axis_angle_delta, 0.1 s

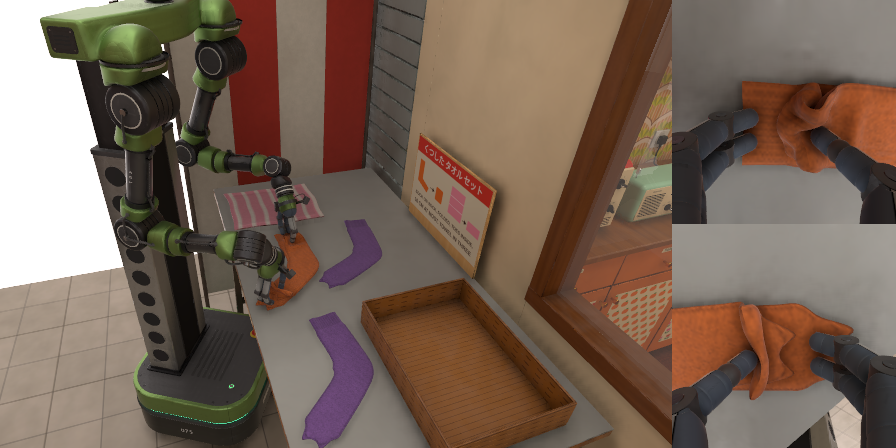R 350 -178 799, 3 7 -100, -34 -94 -7, 44, tips 0 -32 145, 12 29 146, -12 30 146. L 309 118 799, 5 -5 -100, 60 -79 8, 44, tips 0 31 145, 12 -29 146, -12 -30 146. Base. Camera 688 -1144 1713, -14 82 -55, 98 19 4

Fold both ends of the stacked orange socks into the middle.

right position: 0.1 0.3 -0.6; rotation: 0.99 -0.03 0.09 0.8; gripper: 3.7; thumb: 0.0 0.4 0.1; index: 0.0 -0.4 0.1; middle: 0.0 -0.4 0.1
left position: 0.1 -0.2 -0.6; rotation: -0.99 -0.17 -0.02 0.7; gripper: 3.7; thumb: 0.0 -0.4 0.0; index: 0.0 0.4 0.1; middle: 0.0 0.4 0.1
base: 0.0 0.0 0.0
